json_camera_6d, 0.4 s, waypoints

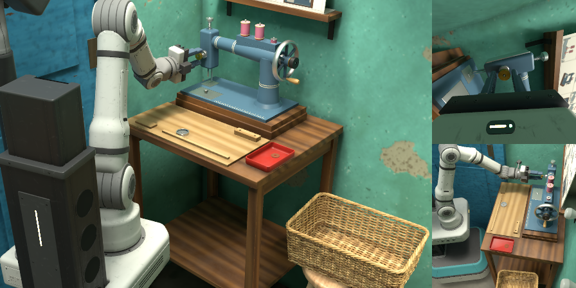R -61 -287 1898, 64 -35 68, 13 -83 -55, 33. Base. Camera 793, 1 -89 -46
{"arm": {"position": [-0.061, -0.287, 1.898], "rotation": [-0.756, -0.442, 0.482, 0.135, -0.827, -0.547], "gripper": 0.033}, "base": [0.000, 0.000, 0.000]}

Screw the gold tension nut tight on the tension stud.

{"arm": {"position": [-0.061, -0.287, 1.897], "rotation": [-0.553, 0.410, 0.725, -0.531, -0.844, 0.072], "gripper": 0.033}, "base": [0.000, 0.000, 0.000]}
